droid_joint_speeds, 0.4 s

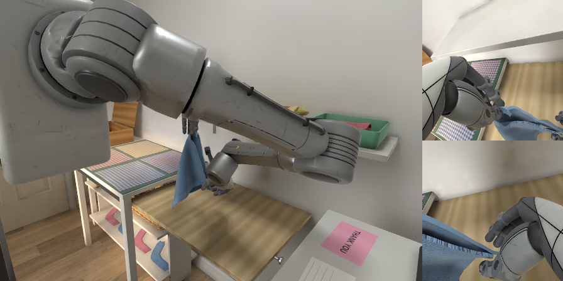R joints 54 42 -81 105 -160 40 -47, 541 16 860, -3 75 -66, 95 -19 -25, 30, tips 15 27 134, 25 74 135, 7 74 135, -12 75 131. L joints 90 39 -90 136 69 -109 158, 505 74 1076, 0 0 -100, -72 -69 0, 0, tips 18 -46 134, 27 -58 135, 6 -61 136, -12 -53 131. Torso joints 817. Base. Camera -69 -563 1299, 70 66 -29, 69 -72 2

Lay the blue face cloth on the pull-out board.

[-0.03, 0.00, 0.00, 0.01, -0.03, 0.00, 0.00, 0.71, 0.000, 0.000, 0.000, 0.000, 0.000, 0.000, 0.000, 0.000, 0.000, 0.000, 0.000, 0.000, 0.00, 0.00, 0.00, 0.00, 0.00, 0.00, 0.00, 1.00, 0.000, 0.000, 0.000, 0.000, 0.000, 0.000, 0.000, 0.000, 0.000, 0.000, 0.000, 0.000, 0.000, 0.000, 0.000, 0.000]
